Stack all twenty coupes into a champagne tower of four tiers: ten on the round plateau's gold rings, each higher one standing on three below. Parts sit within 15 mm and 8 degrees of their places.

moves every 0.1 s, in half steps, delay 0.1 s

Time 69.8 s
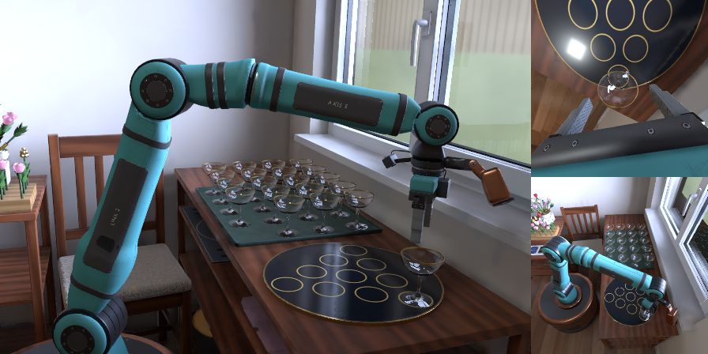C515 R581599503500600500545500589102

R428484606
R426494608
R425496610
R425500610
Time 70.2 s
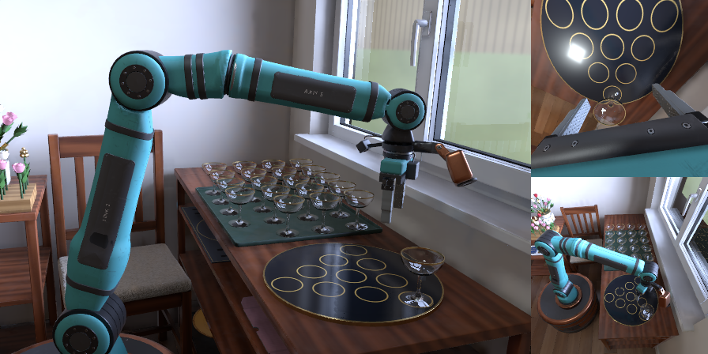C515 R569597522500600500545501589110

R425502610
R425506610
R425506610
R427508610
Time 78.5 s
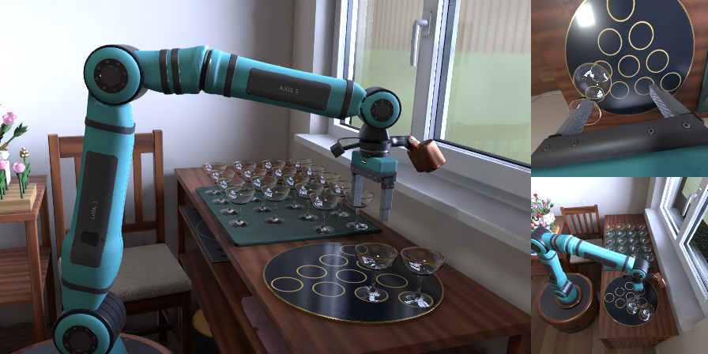C515 R559596521500600500461500592105

R478508635502466501500
R476512635502464501500
R476514635502464501500
R477514633502464501500
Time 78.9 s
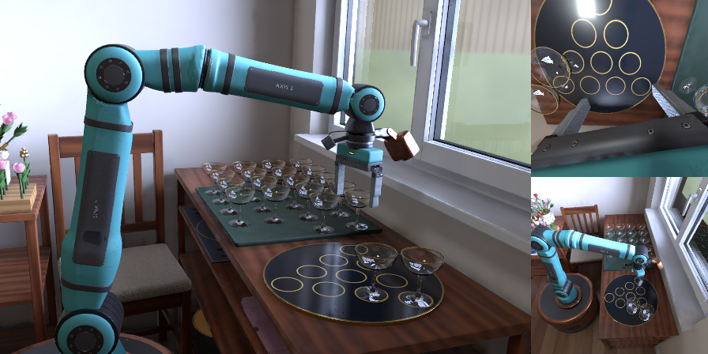C515 R555597548500600500441500581110

R479516633502464501500
R479516633502464501500
R479516633502466501500
R479518633502468501500
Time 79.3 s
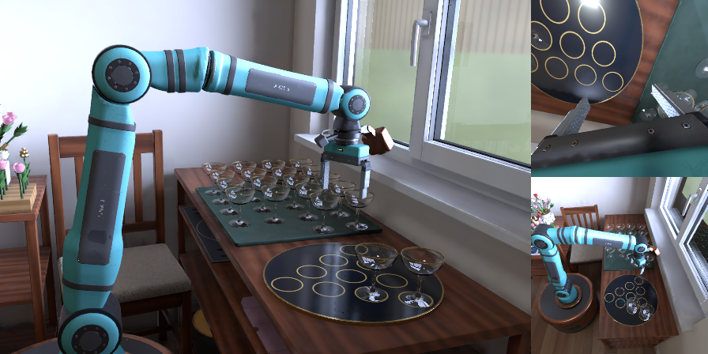C515 R551600572500600499424500565110

R479520633502470501500
R479522625502472499500
R481524611502478499500
R484524585502484501500
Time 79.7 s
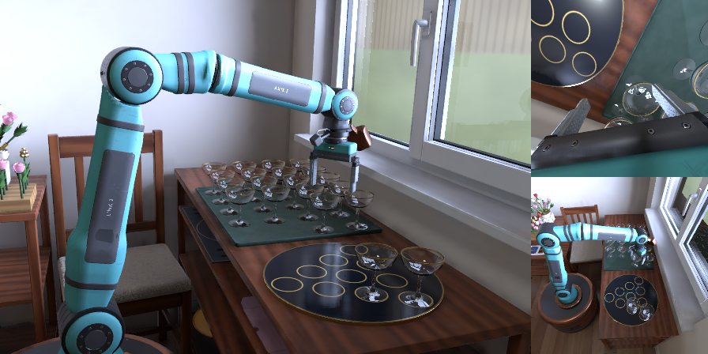C515 R548604595500600500414500550110

R490522557502490501500
R495518532
hold
hold
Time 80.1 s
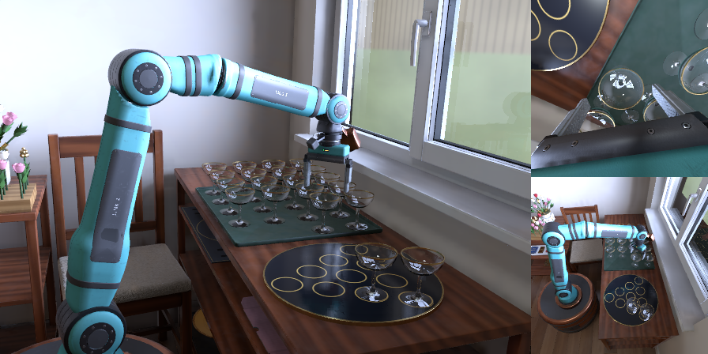C515 R546608605500600500411500545110

hold
R496512499
R496528499
R496540499
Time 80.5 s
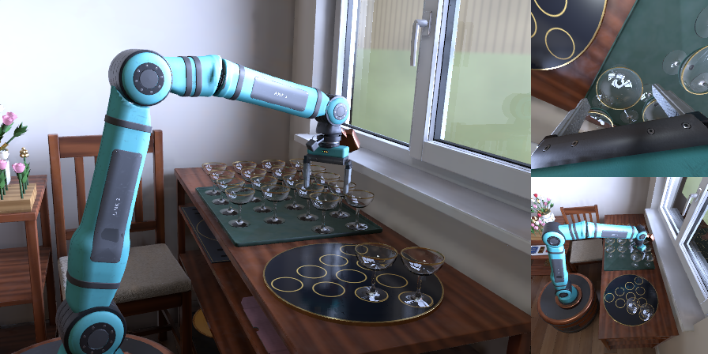C515 R546610605500600500411500545110

R496542499
R496532499
R496522499
R498510499
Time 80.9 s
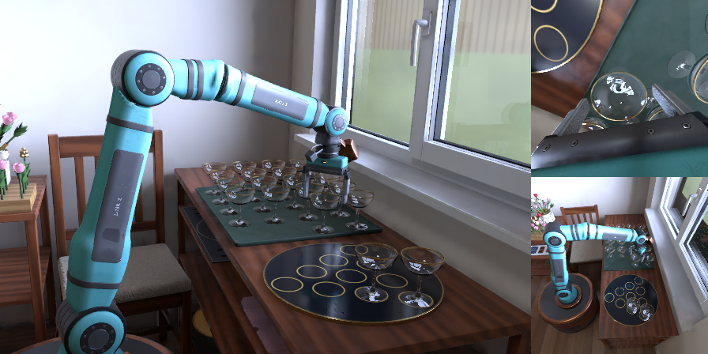C515 R546617605500600500411500545110

hold
hold
R499496498500500500472
hold
hold
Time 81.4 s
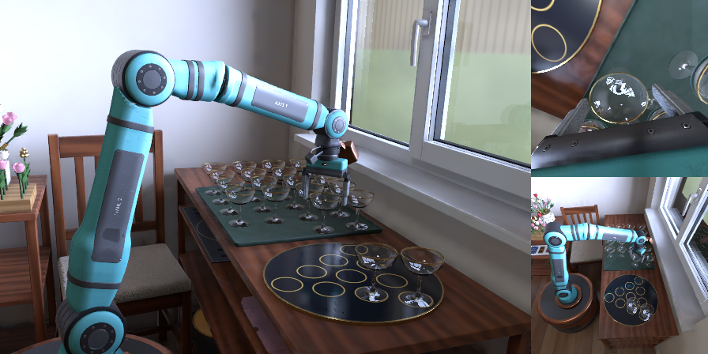C515 R546618605500600500411500545110

hold
hold
hold
hold
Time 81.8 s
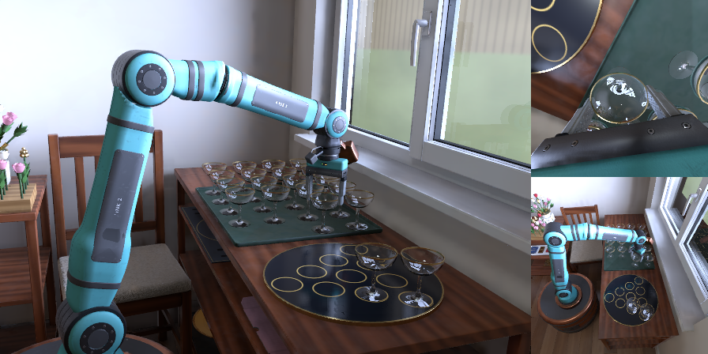C515 R546618605500600500411500545087

hold
R496496499
R496486499
R499472496
R507458477500498500500
R516454451500496500500
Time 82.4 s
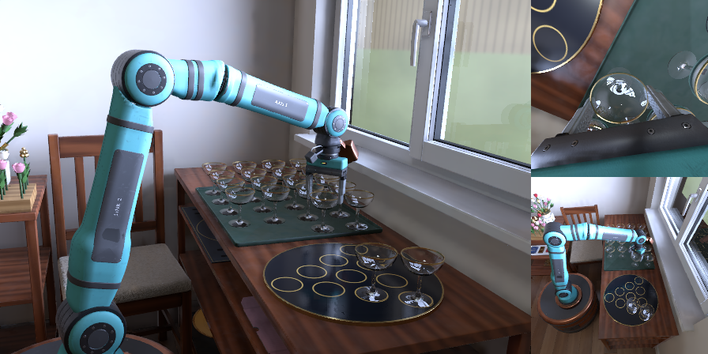C515 R546615605500600500411500545087

R528458416500492500500
R537464392500488500500
R543474377500484500500
R545482371498482499500
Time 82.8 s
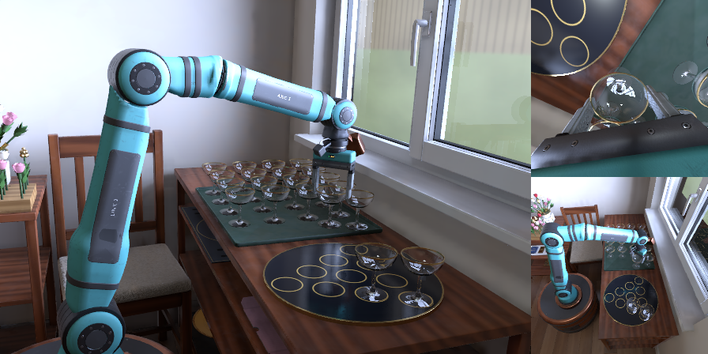C515 R551609590499600501408499540087

R543488371498482499500
R544490369498482499500
R546492369500480500500
R546494369501480498500
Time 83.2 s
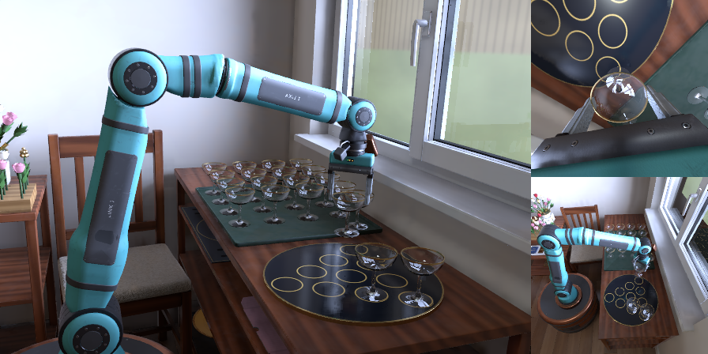C515 R559607570499600500405499531087

R546498369499480498500
R544498369498482499500
R546502369498482499500
R544504373500484500500
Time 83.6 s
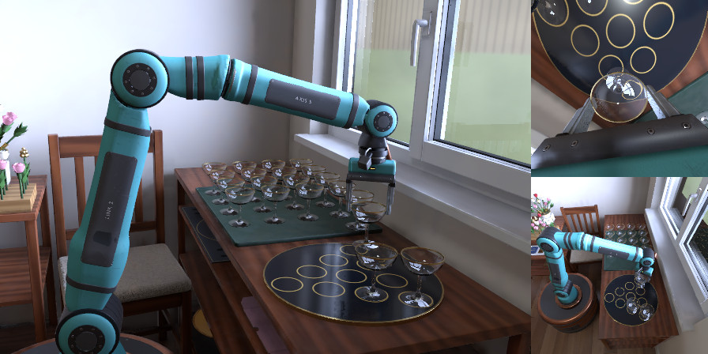C515 R568607544500600501401499517086

R542506383498486499500
R535510400498488499500
R525514428
R513514454
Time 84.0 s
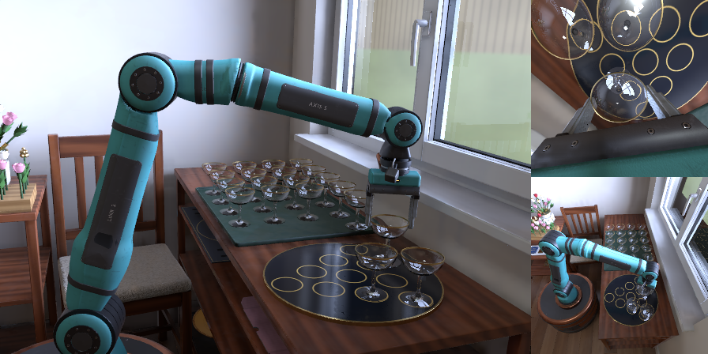C515 R576609524499600500400499508086

R504508478
hold
hold
R498498499
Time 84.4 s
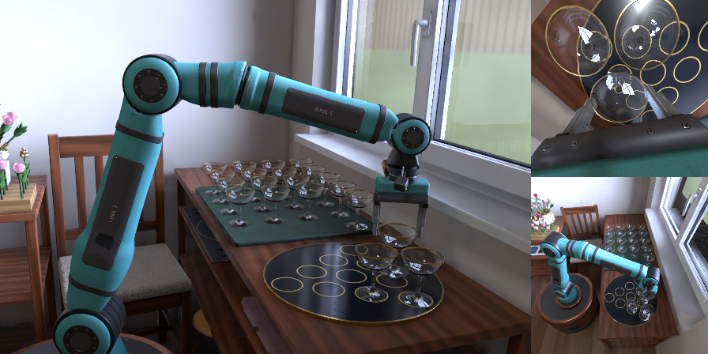C515 R577611520500600500400500508086

hold
R498500499
R498508499
R500518500500498500500
R500526500
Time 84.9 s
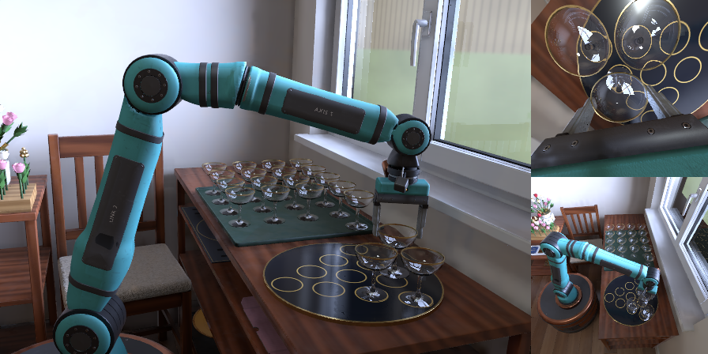C515 R577611520500600500400500508086

R500524500
R498518499
R497510497
hold
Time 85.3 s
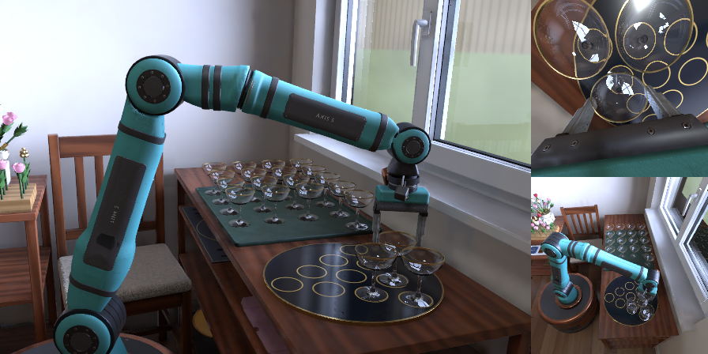C515 R577616520500600500400500507087

R499504498500500500515
R498504499
hold
hold
